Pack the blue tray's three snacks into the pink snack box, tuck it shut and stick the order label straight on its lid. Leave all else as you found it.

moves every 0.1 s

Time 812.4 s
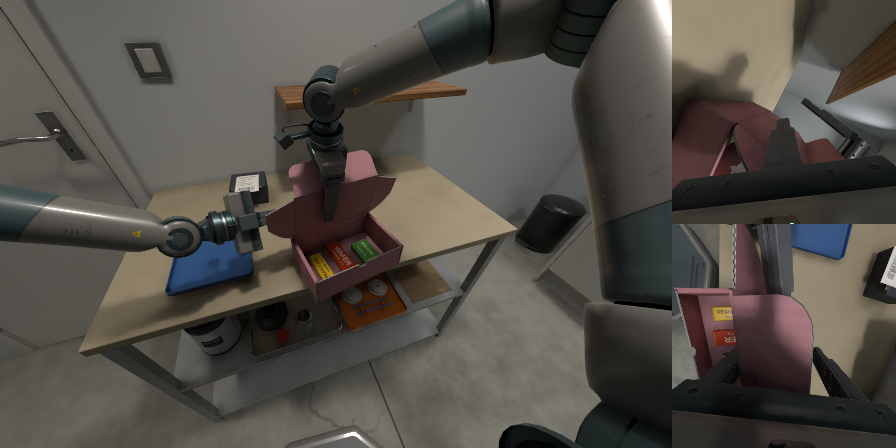C540 R490589373493598520468479592100e571494332 L480589367580519557481418554000e364530291

hold
hold
hold
hold
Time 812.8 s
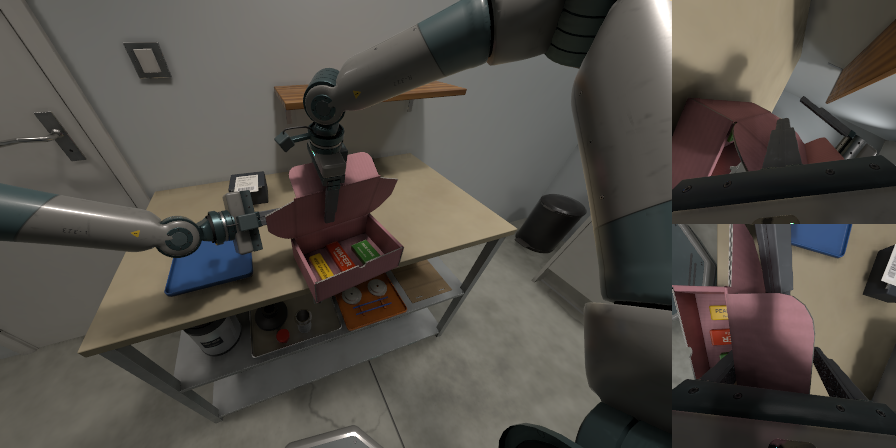C540 R491590373493598521468478592100e571494331 L480588366580520557481418554000e364530291

L501500501
L501500500
R501500499 L501500500
hold
hold
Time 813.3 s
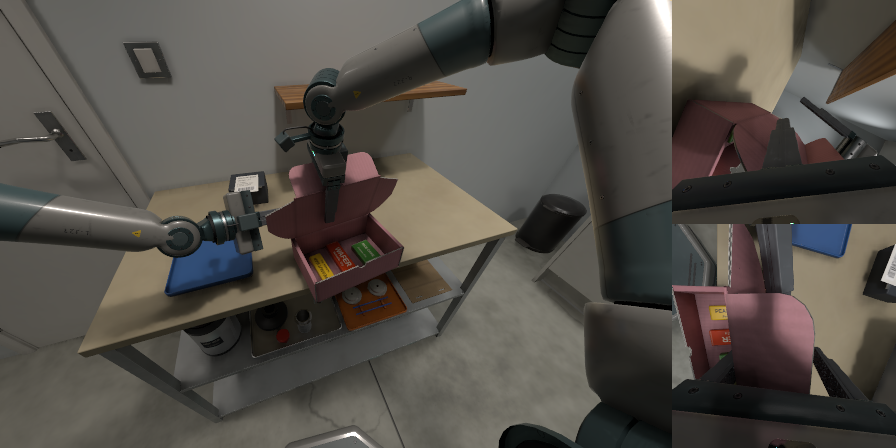C540 R491590373493598521468478592100e571494331 L480589366580520557481418554000e364530291

R501496497498498502500 L497498507496500498500
R501491495495497504500 L493497514492500497500
R502487495492495506500 L489496520489500496500
R503485494490495507500 L489495521488500496500
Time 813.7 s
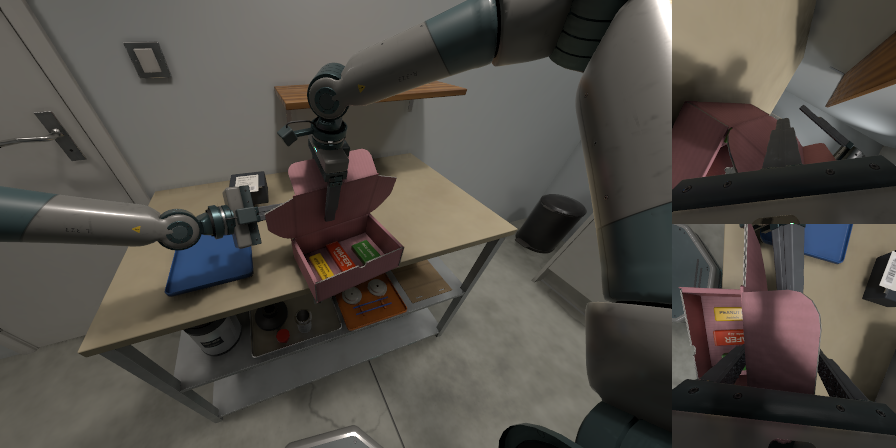C540 R491588372490598518467480592100e574496332 L479588369580521556480421558000e361535290

R503484494489494507500 L486495521488500496540
R502483493489494508500 L483494520487499496540e481581487
R502482492488494508500e518517506 L478494520486499496540e488576489
R502481491487494509500e517517506 L476493519485499495534e495558493
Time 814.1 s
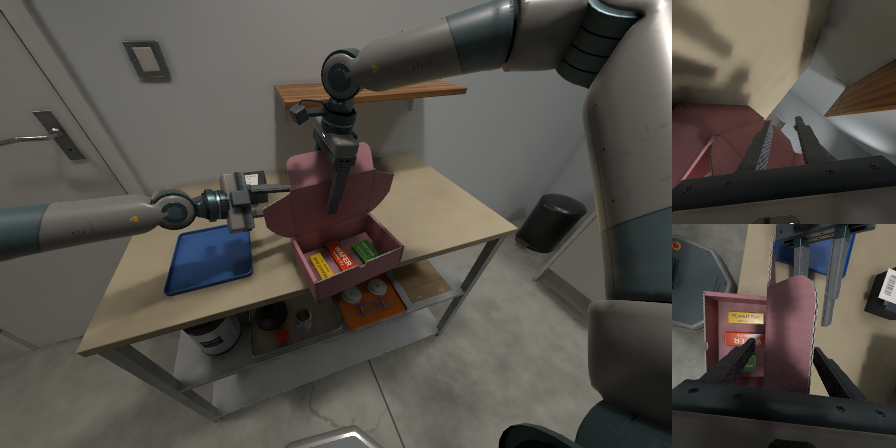C540 R491582370481598503462489592100e581500333 L473586377581526552476433570040e355555286

R503478491487493510500 L478491517483500494500
R503481491488493509500 L478491516482500493500
R503484493490495507500 L479490517481500493500
R501488495493497505500 L478489517480500492500
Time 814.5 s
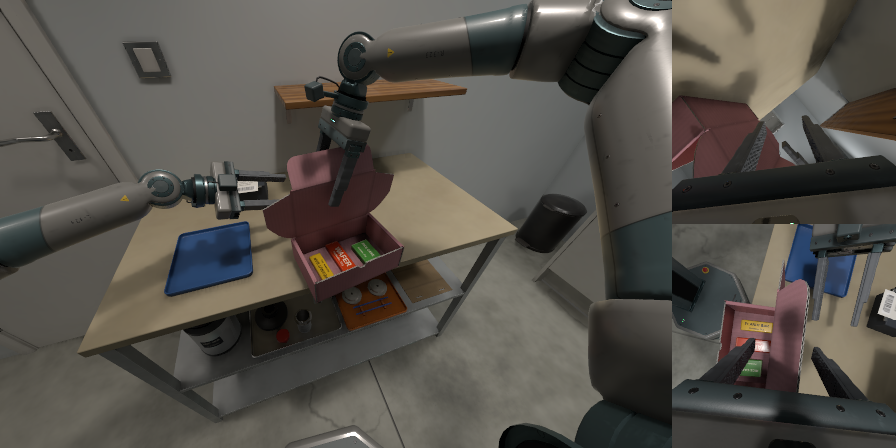C540 R492577367472595489456498590100e586505335 L466584383583530546472450582064e355565286

R500493497496498502460 L478489517480500493500
R500496498498499501460 L477489517480500493500
R500499498499499500460 L478489517480500493500
R501499499500500500460 L477489517480500493500
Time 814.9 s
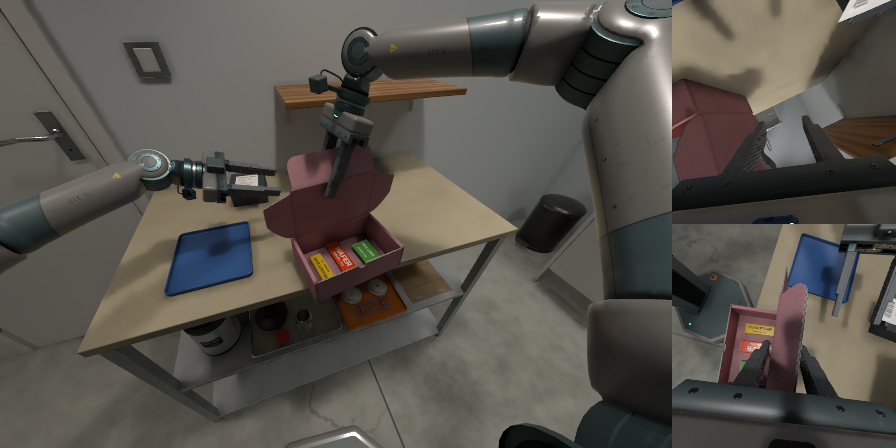C540 R492575367470594484454500589050e586507335 L458581389586533539469473591064e358565289

R501499499500500500460 L477489517480500493500
R501500500500500500477 L480490515482500494500
L483491513485500495500
R499500505500501500500 L489493509490500496500
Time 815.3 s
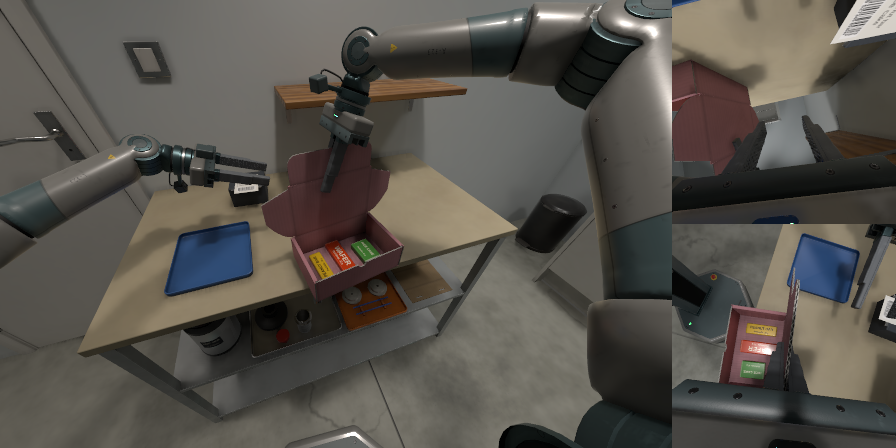C540 R492575367470594484454500589003e586507335 L452579394588534532468493595064e362564293

R497500514500503500500
R494500523500504500500 L498498501
R492500529500505500500
R490500533501506500500
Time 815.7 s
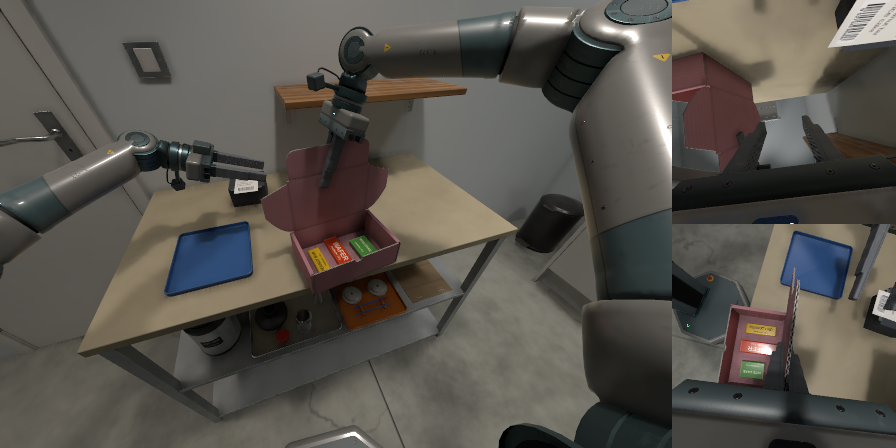C540 R491575372470594485457501590003e583508337 L450577396589534530468500595064e363563295

R490500534501506501500e476506509
R490500535501506501500
R490500535501505500500
R491500533501505500500
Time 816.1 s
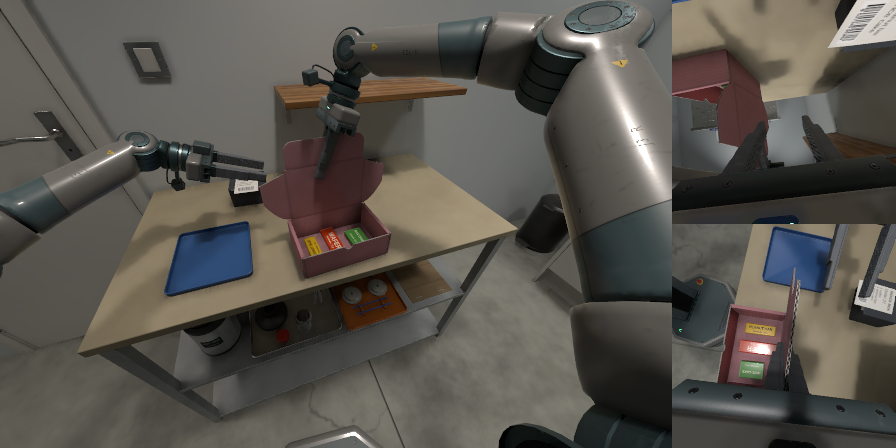C540 R487575383469594487463501593003e575510340 L450577395589534530468500595064e363563294

R492500529501505500500
R495500521
R497500512
hold
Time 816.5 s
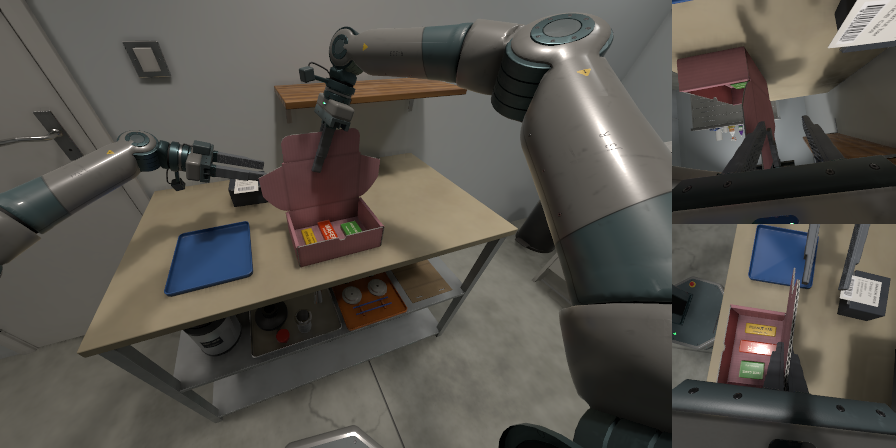C541 R485575392468594488467501594003e569512342 L450577395589534530468500595064e363563294

hold
hold
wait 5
L504498490
L507497482500499500500
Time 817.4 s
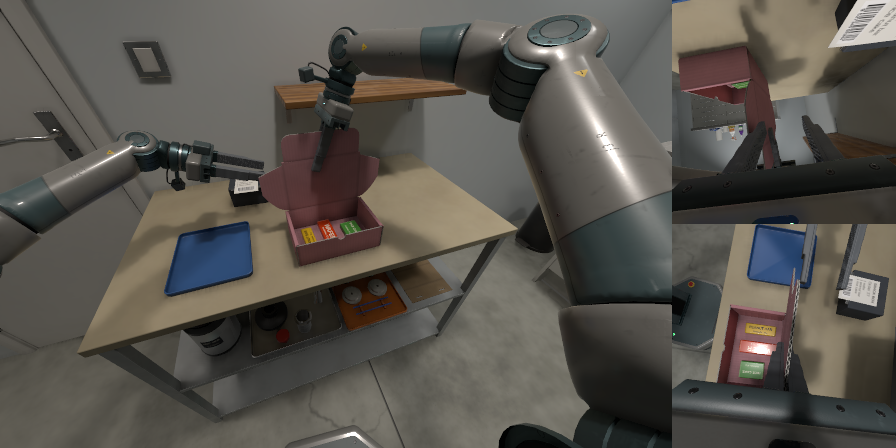C541 R485575393468594488467501595003e569512342 L450577395589534530468500595064e363563294

L508497477
L509498477
R501500499501501500500 L514498478e493495493
R501500500 L518499480e496495496
